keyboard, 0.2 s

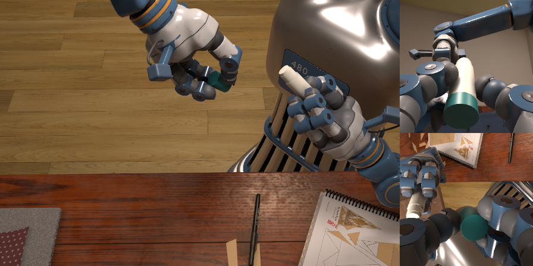R 23 430 435, 63 76 -13, -73 65 22, 12, tips 0 -16 115, 16 19 116, -16 19 117. L 163 467 430, -71 -64 27, 36 0 93, 11, tips 0 18 115, 16 -16 118, -16 -15 118. Camera 1501, 0 79 61, 100 0 0

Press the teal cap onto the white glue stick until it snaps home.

R> d34 r23 w6 i1 q1 l4 x12 L> x11
